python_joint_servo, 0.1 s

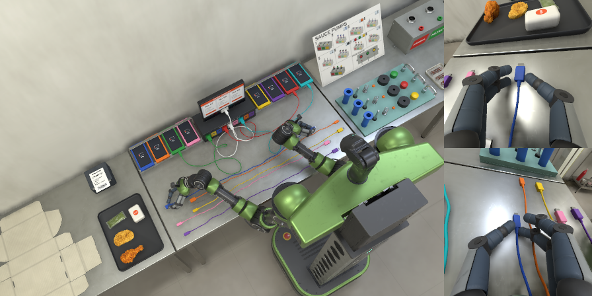R joints -30 13 100 -55 -101 166, 488 -187 778, -24 -83 -51, -95 8 32, 8, tips 0 -13 146, 12 17 146, -12 7 142. L joints 30 12 102 -23 -63 125, 486 634 779, -21 83 -52, 96 7 -28, 22, tips 0 20 146, 12 -18 146, -12 -19 147. Torso joints 433. Base. Camera -233 523 2608, 42 -13 -90, -47 -88 -10
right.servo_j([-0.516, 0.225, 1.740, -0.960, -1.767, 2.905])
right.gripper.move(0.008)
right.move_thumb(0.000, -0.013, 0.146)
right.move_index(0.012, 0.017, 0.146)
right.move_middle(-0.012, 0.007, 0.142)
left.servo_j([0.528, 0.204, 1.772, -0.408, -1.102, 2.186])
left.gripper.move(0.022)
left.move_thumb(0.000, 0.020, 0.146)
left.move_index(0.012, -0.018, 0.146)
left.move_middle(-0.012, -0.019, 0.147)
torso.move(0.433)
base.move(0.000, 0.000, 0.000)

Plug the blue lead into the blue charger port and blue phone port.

right.servo_j([-0.516, 0.224, 1.738, -0.959, -1.765, 2.908])
right.gripper.move(0.000)
right.move_thumb(0.000, 0.000, 0.141)
right.move_middle(-0.012, -0.020, 0.123)
left.servo_j([0.529, 0.203, 1.767, -0.409, -1.097, 2.187])
left.move_thumb(0.000, 0.021, 0.146)
left.move_middle(-0.012, -0.019, 0.146)
